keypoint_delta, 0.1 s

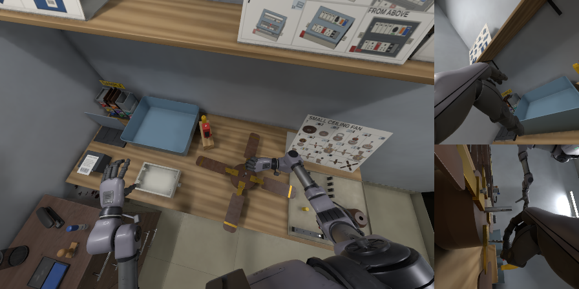R 168 810 251, -70 48 53, -71 -43 -55, 0, tips 15 38 109, 21 50 110, 5 44 67, -12 41 60, -27 38 54. L -355 587 128, -10 71 70, 10 71 -70, 96, tips 15 12 123, 26 -105 124, 5 -106 125, -16 -106 122, -40 -102 103. Base. Head -18 66. Camera 915, 0 91 41, 100 0 0

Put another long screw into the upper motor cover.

R504501496503502502497498497t502503498i500497498m500500501r500500500l500500500 L500500500t500500500i500500500m500500500 B500500500 E501500
